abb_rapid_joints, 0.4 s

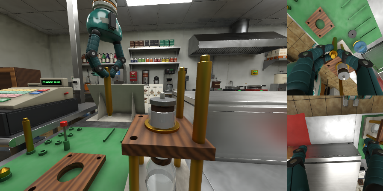R joints 104 89 -62 107 116 -109 -43, 377 -321 360, 0 0 -100, 0 100 0, 126, tips 0 -75 146, 12 74 147, -12 74 147. L joints 117 57 -83 92 -66 93 18, 466 130 304, 0 0 -100, 75 -66 0, 5, tips 0 11 144, 12 -11 146, -12 -11 145. Torso joints 479. Base. Head 5 7. Camera 200 8 275, 99 8 -13, 8 -100 0
T_ROB_R: MoveAbsJ [103.8,88.8,-61.9,106.6,116.0,-109.1,-42.7], vmax, fine, tool0;
T_ROB_R: g_MoveTo 126.1;
T_ROB_R: Set_thumb [0.0,-74.9,145.6];
T_ROB_R: Set_index [11.5,73.6,146.7];
T_ROB_R: Set_middle [-11.5,73.7,146.7];
T_ROB_L: MoveAbsJ [116.7,56.7,-83.5,91.8,-66.1,92.7,18.4], vmax, fine, tool0;
T_ROB_L: g_MoveTo 5.3;
T_ROB_L: Set_thumb [0.0,11.3,143.7];
T_ROB_L: Set_index [11.5,-11.4,145.6];
T_ROB_L: Set_middle [-11.5,-10.8,145.4];
Set_torso [479.4];
Set_base [0.0,0.0,0.0];
Set_head [4.7,7.4];

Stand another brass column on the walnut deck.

T_ROB_L: MoveAbsJ [120.3,44.8,-81.1,84.8,-64.1,94.3,21.4], vmax, fine, tool0;
T_ROB_L: g_MoveTo 0.0;
T_ROB_L: Set_thumb [0.0,-10.4,131.7];
T_ROB_L: Set_index [11.5,7.6,136.6];
T_ROB_L: Set_middle [-11.5,6.7,137.3];
